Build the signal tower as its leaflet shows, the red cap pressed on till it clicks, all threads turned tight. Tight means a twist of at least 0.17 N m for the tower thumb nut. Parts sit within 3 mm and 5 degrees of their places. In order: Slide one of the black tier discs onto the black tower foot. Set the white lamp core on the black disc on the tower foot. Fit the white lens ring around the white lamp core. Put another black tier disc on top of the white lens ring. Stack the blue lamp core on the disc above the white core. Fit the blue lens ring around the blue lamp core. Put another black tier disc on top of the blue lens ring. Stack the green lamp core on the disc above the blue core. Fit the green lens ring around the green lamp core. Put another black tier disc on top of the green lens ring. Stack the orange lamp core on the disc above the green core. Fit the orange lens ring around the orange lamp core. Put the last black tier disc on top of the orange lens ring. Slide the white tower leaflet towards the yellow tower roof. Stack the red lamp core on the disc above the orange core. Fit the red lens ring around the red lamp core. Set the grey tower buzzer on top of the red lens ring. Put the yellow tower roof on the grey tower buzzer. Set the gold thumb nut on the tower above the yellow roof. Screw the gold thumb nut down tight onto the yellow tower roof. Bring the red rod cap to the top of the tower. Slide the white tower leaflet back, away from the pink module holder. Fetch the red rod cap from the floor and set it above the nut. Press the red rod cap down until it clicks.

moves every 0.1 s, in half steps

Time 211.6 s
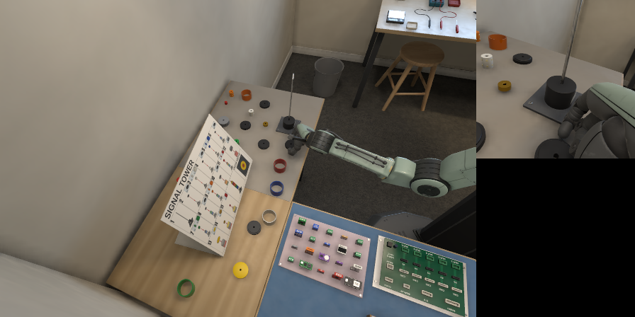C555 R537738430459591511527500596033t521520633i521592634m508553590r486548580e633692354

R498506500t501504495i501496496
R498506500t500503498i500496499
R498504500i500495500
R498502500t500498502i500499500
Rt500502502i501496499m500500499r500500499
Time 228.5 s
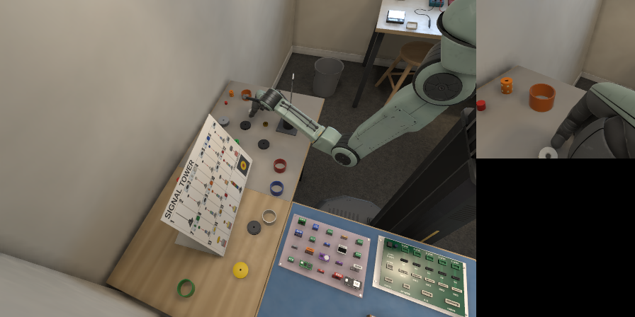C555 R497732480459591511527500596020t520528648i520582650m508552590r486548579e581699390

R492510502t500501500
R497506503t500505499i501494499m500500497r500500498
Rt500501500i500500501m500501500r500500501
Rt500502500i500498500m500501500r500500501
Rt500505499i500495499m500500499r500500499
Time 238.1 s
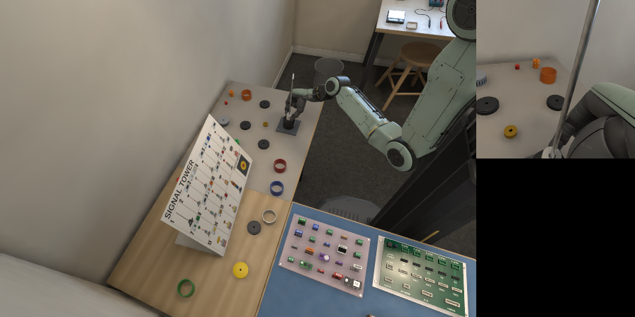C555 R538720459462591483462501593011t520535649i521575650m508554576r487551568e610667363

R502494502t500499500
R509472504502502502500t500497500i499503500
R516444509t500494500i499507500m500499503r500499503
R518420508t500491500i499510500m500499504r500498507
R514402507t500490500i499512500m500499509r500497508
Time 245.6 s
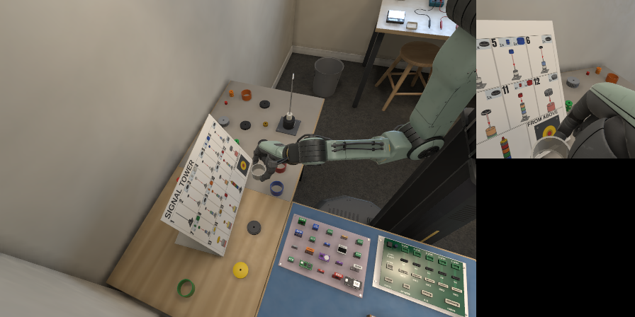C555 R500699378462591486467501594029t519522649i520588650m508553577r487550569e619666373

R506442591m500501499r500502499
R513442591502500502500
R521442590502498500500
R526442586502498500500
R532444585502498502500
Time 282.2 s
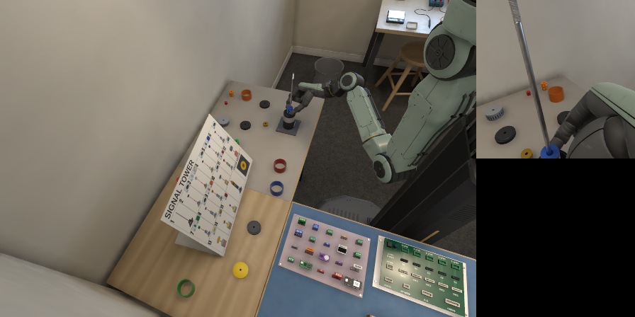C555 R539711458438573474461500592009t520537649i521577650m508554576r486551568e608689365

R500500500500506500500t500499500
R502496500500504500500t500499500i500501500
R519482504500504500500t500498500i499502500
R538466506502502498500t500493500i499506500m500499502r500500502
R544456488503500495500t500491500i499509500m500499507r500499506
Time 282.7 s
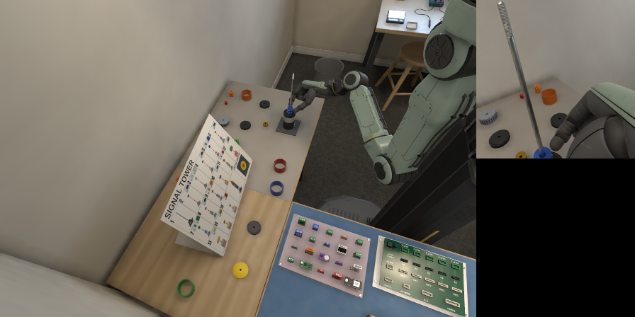C555 R544707459437574477465500594014t520534649i520580650m508553576r486550568e608689363

R539452466503500493500t500489500i499510500m500499510r500499506
R531454438503496493500t500489500i500511500m500499509r500499507
R520458415502492491500t500489500i500511500m499500507r500499506
R501462416502492491500t500488500i500511500r500499505
R480466431502492491500t500488500i500511500
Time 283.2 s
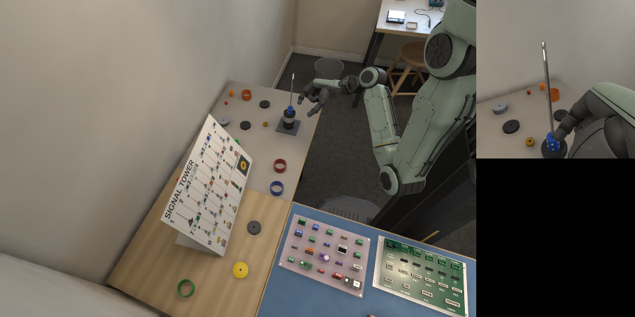C555 R551695442443579477462500593038t520517649i520596650m508552588r487548578e609688351

R459472456504496491500t500490500i500508500m500500501r500500502
R447476475504500489500
R443476484504502489500
R444482488504504491500
R444488486502506491500
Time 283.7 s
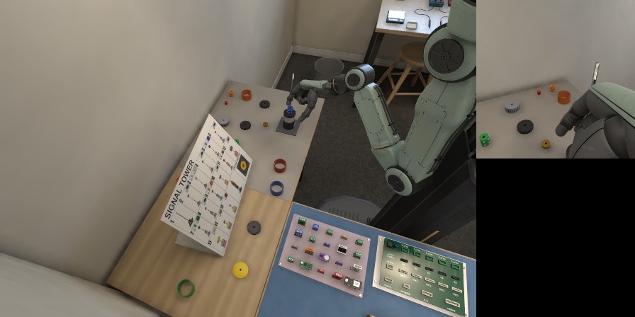C555 R538689435452585481463500593052t520507649i519604650m508552589r487548580e615688355

R442488487502508491500
R447492481503510493500
R452500470503512497500
R457506463502514498500
R460508458500514498500
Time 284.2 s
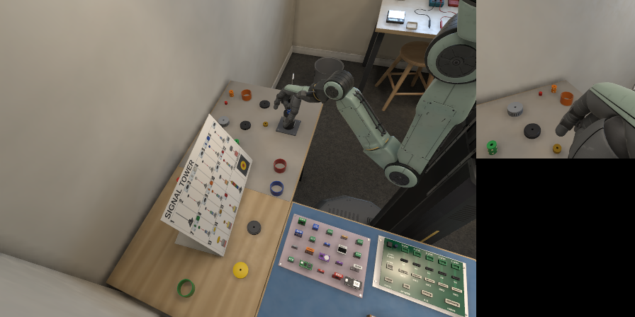C555 R523688428455588488473500596052t520507649i520604650m508552589r487548580e616689362

R465512453500516500500
R470518447500516500500
R473518445498516502500
R476518442498516502500
R480520441498516500500
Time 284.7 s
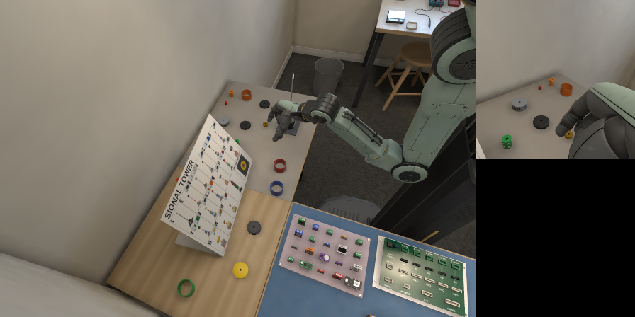C555 R515692414453588495489500599052t520507649i520604650m508552589r487548580e620688366

R482522440500516500500
R486524438500516502500
R491528432498518502500
R494532430498518502500
R500538428499518506500
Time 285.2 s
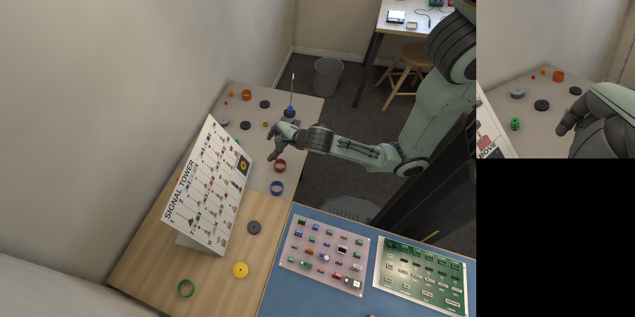C555 R512699397451587504506499600052t520507649i520604650m508552589r487548580e619689371

R510548428498518509500
R521554430498518511500
R534558433499516513500
R543560439501514514500
R554560449502510516500
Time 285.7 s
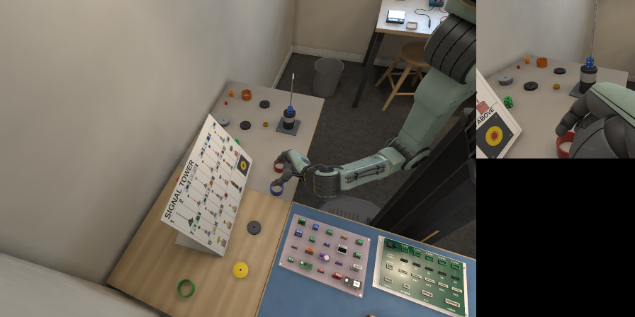C555 R518713378442580514523499597052t520507649i520604650m508552589r487548580e622688378

R560556456502508516500
R549552470501504512500
R529546483500502508500
R513530493
hold
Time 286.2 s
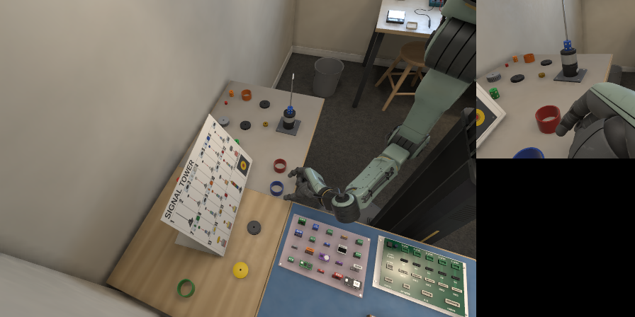C555 R528725371434573519527500596052t520507649i520604650m508552589r487548580e625686387

R502502500
R502502500500500500500
hold
hold
R484510504
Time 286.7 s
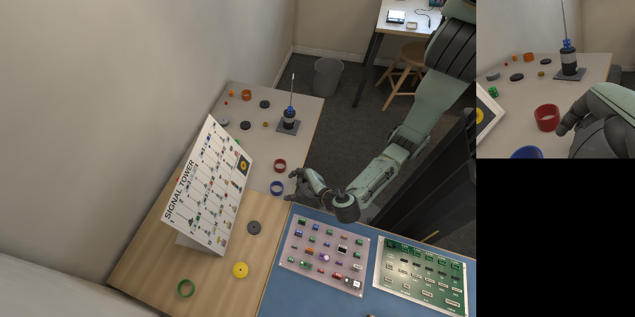C555 R528726371434573519527500596052t520507649i520604650m508552589r487548580e625686387

R471520509t500504500i500497500
R467524510t500505500i500496500
R469522509
R475518508t500504500i500496500
R481516506t500504500i500496500
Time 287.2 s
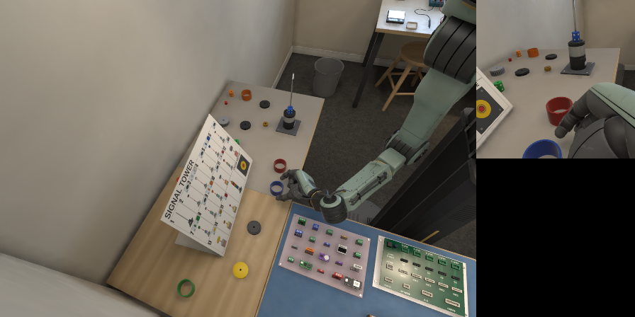C555 R520731373434573519527500596045t520512649i520600650m508552589r487548580e623687382

R484512504i500496500
R488508503t500501500i500499500
R494504501t500505500i500495500m500500499r500500499
Rt500502500i500499500m500500501r501500500
Rt500503500i500496500m500501500r500500499
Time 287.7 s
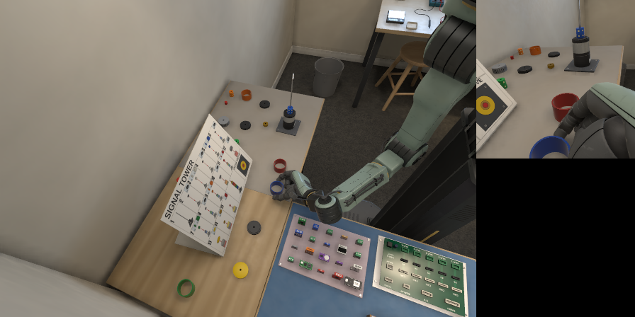C555 R518733374434573519527500596037t520517649i520595650m508552589r487548579e622688380

Rt500499500i500501500m500500501r500500501
Rt500501500i500498500
Rt500504500i500495500
R500502500t500505500
Rt500505500i500494500
Rt500504500i500494500
Rt500502499i500496499r500500499
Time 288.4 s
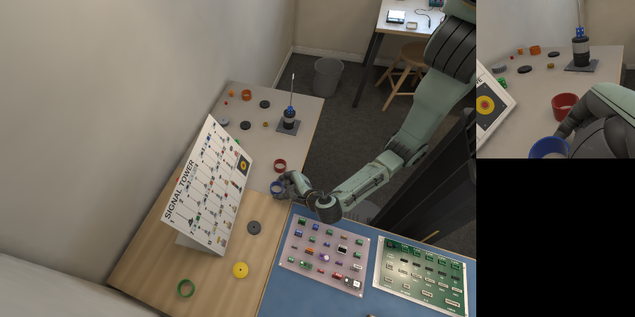C555 R518734374434573519527500596031t520521649i520590650m508552590r487548580e622688380

Rt500506499i500493499m500500497r500500497
Rt501510498i501490498m500500496r500500496
hold
Rt501512498i502489498m500500496r500500496
Rm500500496
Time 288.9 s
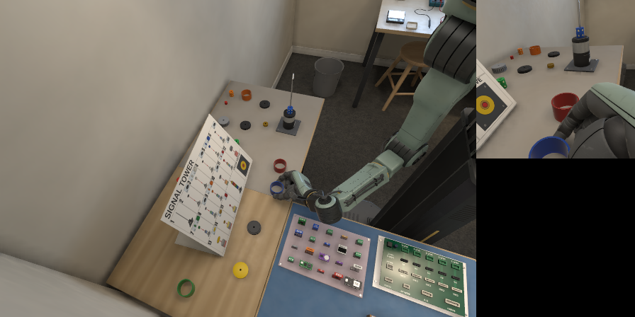C555 R518734374434573519527500596029t520522648i520588650m508552584r487548575e622688380

Rr500500497
R500498500t501510499i501489498m500500496r500500497
R500490500
R500480500m500500496r500501497
R497464505
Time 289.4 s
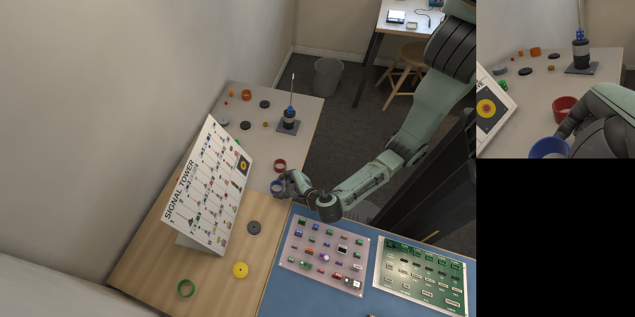C555 R518730374434573518527500596030t520521649i520588650m508552579r487549571e622688380

R492448512500502500500t501512499i501490499m500501497r500501497
R483434526500504500500
R474424541500504500500
R467424555500504500500t500510498i501489498m500501499r500502499
R466428565
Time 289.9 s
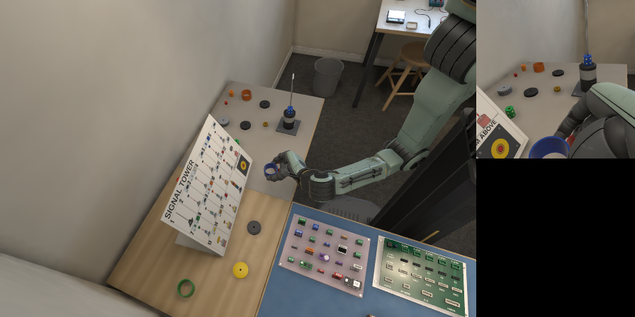C555 R512712385435574519529501596030t519522649i519589650m508554576r487551568e621688377

R467432573502500500500
R472434576502496500500
R479436579500492502500
R484438582500486502500
R491442578502484502500
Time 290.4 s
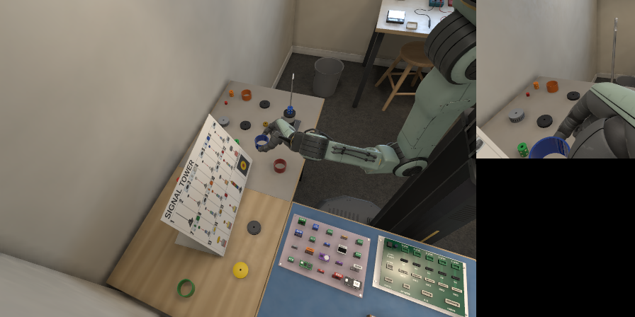C555 R505694406434574513521501598030t519522648i519588650m508554576r487552568e618689371

R498446572502482502500
R501452566502482502500
R506456560502482502500
R507458558500482502500
R511460557500480502500
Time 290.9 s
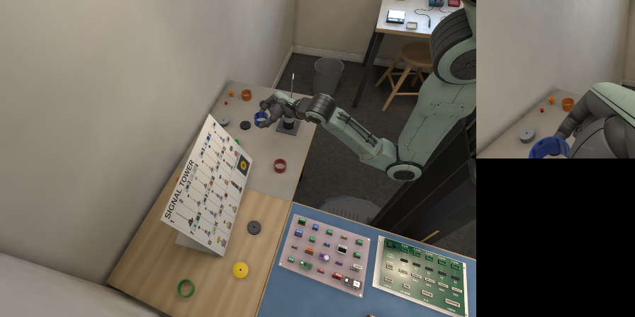C555 R506682421433574503505501600030t519522648i519588650m508554576r487552568e616689367

R514462554502480500500
R516460554502480500500
R518462553500480502500
R522462552500482502500
R526464551500482500500
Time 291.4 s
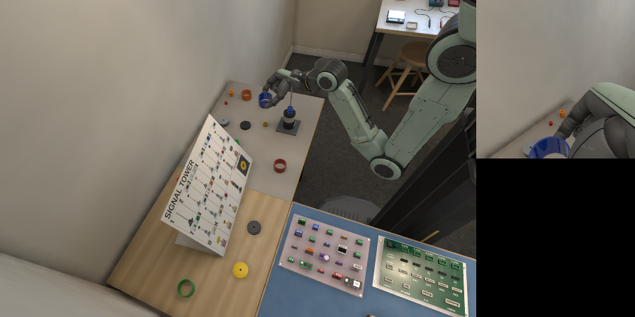C555 R512671437433573489484500599030t519522648i519588650m508554576r487552568e607689370

R528462551502480500500
R534460552502480500500
R541460552500480500500
R548458550500480500500
R559456550500482500500
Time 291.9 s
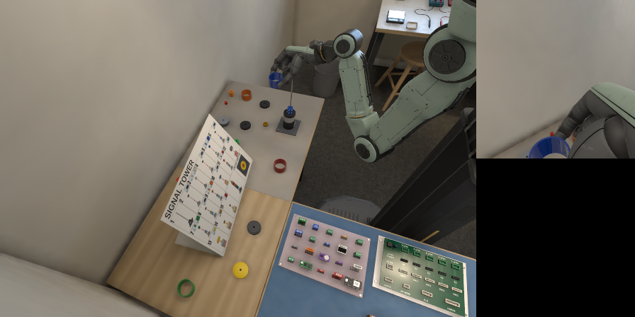C555 R523659450436573477465499594030t519522648i519588650m508554576r487552568e598688386

R566460546500486500500
R571470539500492500500
R562484529500494500500
R541504517
R520516508
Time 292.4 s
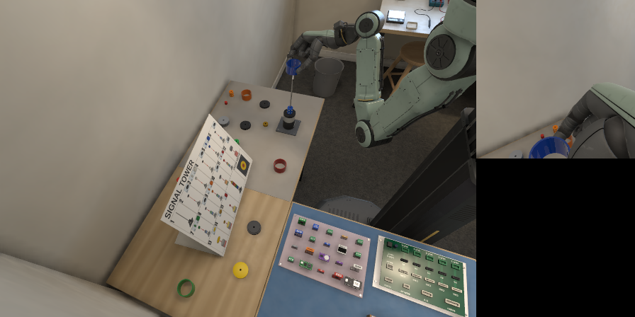C555 R539655459438573472459499591030t519522648i519588650m508554576r487552568e601685398

hold
R500502500
hold
hold
R500534500
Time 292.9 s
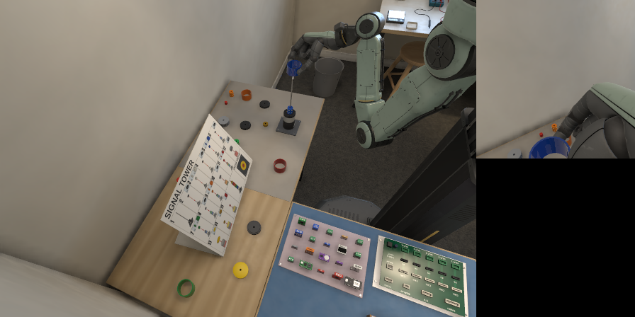C555 R539657459438573473459499591030t519522648i519588650m508554576r487552568e601686397

R500570500498500500500
R500590498
R500596498
R500600500
R500602500
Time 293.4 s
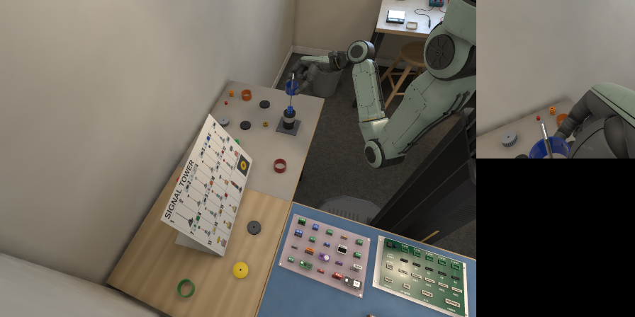C555 R539682459438573471458500591030t519522648i519588650m508554576r487552568e605689379

R500600500
R500596500
R500584500
R500570500
R500552500
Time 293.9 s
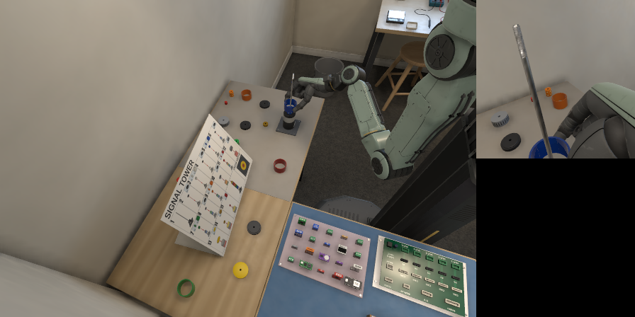C555 R539706459438573471458500591030t519522648i519588650m508554576r487552568e607689368

R500536500
R500524500
R500514500
R500510500
R500508500
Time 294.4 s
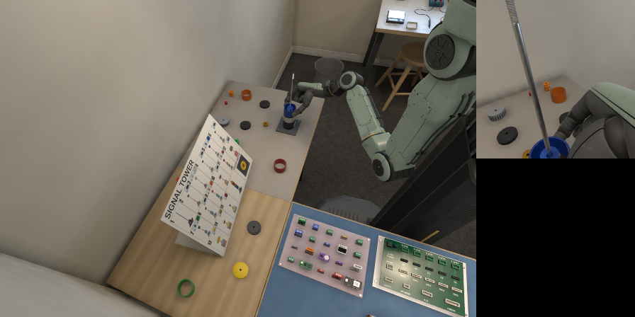C555 R539711459437573472459500591030t519522648i519588650m508554576r487552568e607689367

hold
hold
R500502500498500498500t501509499i501492499
Rt500500502i500503502m500500502
Rt500486503i499520502m500499506r500499503
R500502500500500500500t500474501i499529500m500499510r500499506
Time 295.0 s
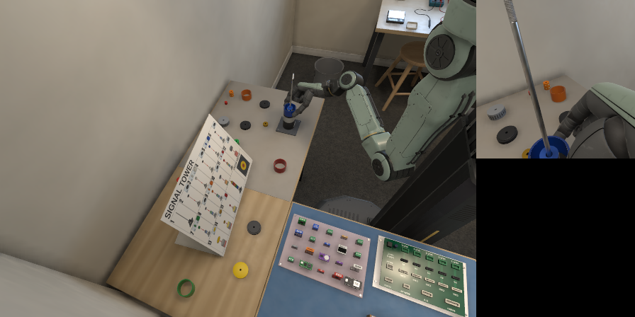C555 R539711459438573471459501591036t519519650i519594652m508554578r487551568e607689367

Rt501469498i501531497m500501509r500497511
Rt500478496i501519496m500500507
Rm500499505
Rm500499503r500500502
hold
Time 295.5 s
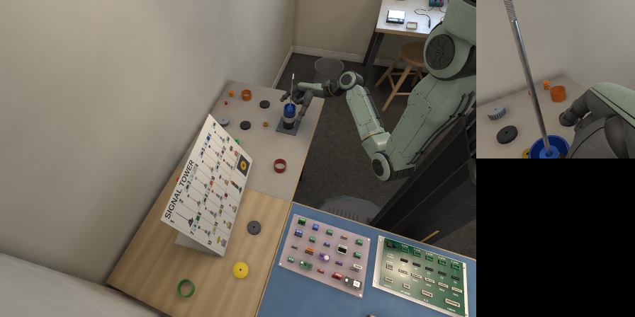C555 R539711459438573471459501591081t519488648i519624648m508552589r487548579e607689367

hold
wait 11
R502496500t500502501i500498501
R509478504t500509502i500490502
R512456509502502500500t500512501i500487501
R498430509t500514501i500486501
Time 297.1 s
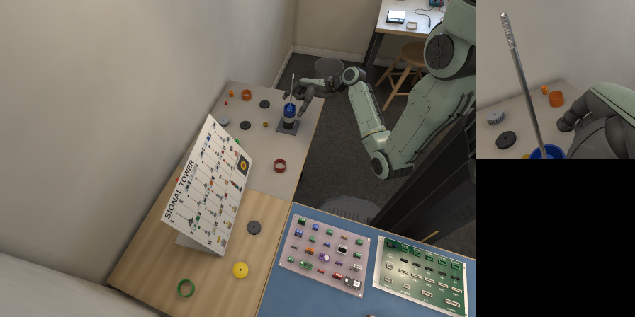C555 R540705460438573472460500592067t519497649i519613650m508553590r487549580e607689368

R476410503500504500500t500510500i500489500
R463402500500504500500t500509500i500490500
R457400502500504500500t500509499i500489493
R456398506500506500500t500510494i501489488
R455400510500508500500t501510488i500496493
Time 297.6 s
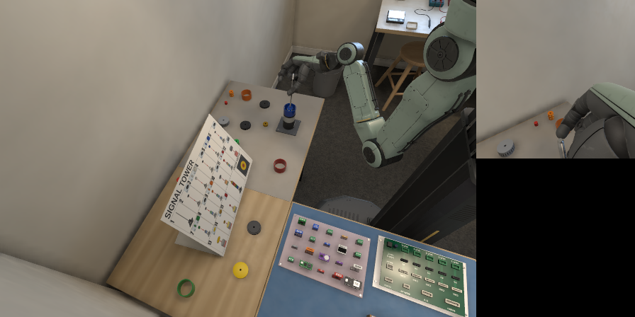C555 R530677461437573476465500594041t520513646i520595641m508553590r487549580e603689380

R452402513502510498500t501506493i501498494
R448406514502514498500t500499499i500500497
R439416518500518498500t500501497
R434432523500520498500t500504496i500499501m500500499
R437462529502522498500t500508495i500496501m500500497r500500498
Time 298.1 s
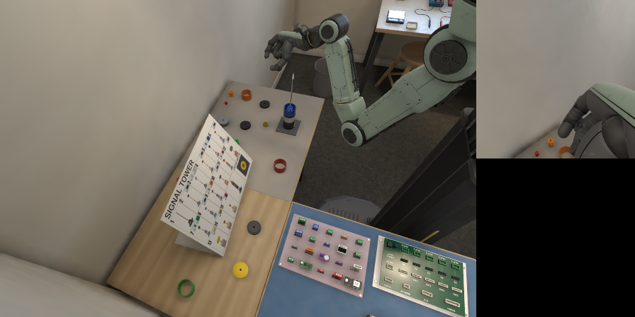C555 R514655467435575487480501598035t520519638i520594639m508553589r487549580e589683400

R441496530502524498500t499500500i500499500m500499500r500500501
R445532529501526496500t500498499i500501499m500500501r500500501
R450562526501528496500r500500501
R462588515501526496500
R474604502501520496500
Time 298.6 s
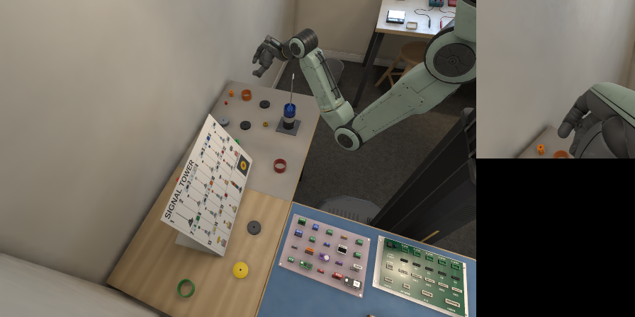C555 R501669474437578501504501600036t520518636i520594638m508553590r487549580e583683397

R482612492502516498500
R488614484502514498500
R493614477502510498500
R496612474501508496500
R500612471499508496500
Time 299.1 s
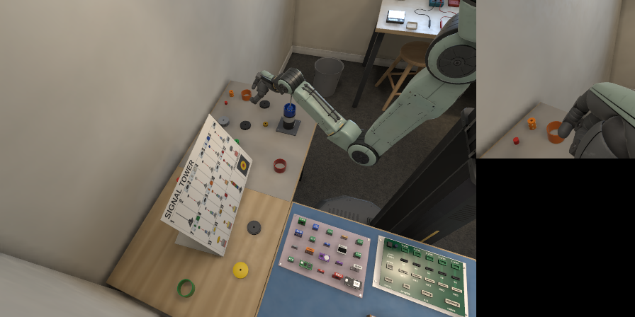C555 R498700469440580508514500599036t520518636i520594638m508553590r487549580e592687383

R499608467500506498500
R500604465500504498500
R501598467500504498500
R495584477
R491564486500502500500
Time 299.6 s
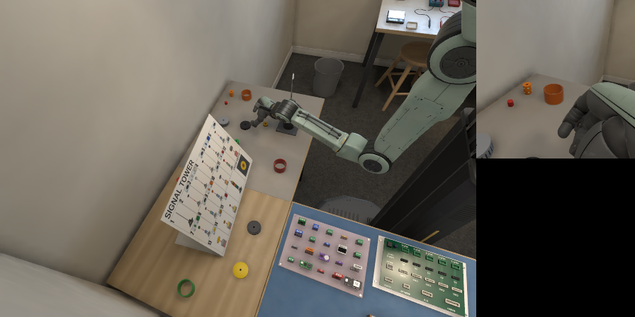C555 R497726462442581510518500598036t520518636i520594638m508553590r487549580e598689376

R492534494
R500510498
hold
R502500500
R498502500
